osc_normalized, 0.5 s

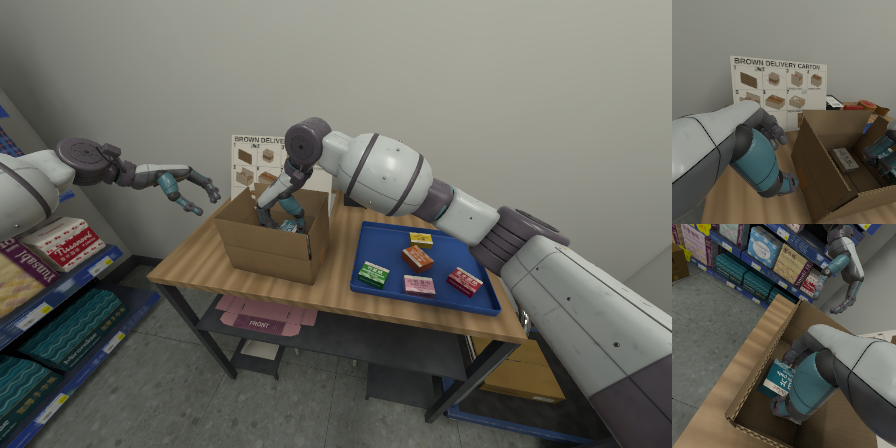R 700 99 147, -5 -17 -98, 28 94 -18, 50, tips 21 22 153, 30 93 155, 6 92 155. L 804 347 181, -16 -62 -77, -97 25 0, 55, tips 22 -21 153, 29 -96 154, 5 -96 154. Base. Camera 225 -6 536, 79 -4 -61, -6 -100 0

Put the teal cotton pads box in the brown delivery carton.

[-0.004, -0.003, -0.578, 0.000, 0.000, 0.000, 0.41, 0.000, 0.000, 0.000, 0.000, 0.000, 0.000, 0.000, 0.000, 0.000, 0.000, 0.000, 0.000, 0.000, 0.000, 0.000, 0.08, 0.000, 0.000, 0.000, 0.000, 0.000, 0.000, 0.000, 0.000, 0.000, 0.000, 0.000, 0.000]
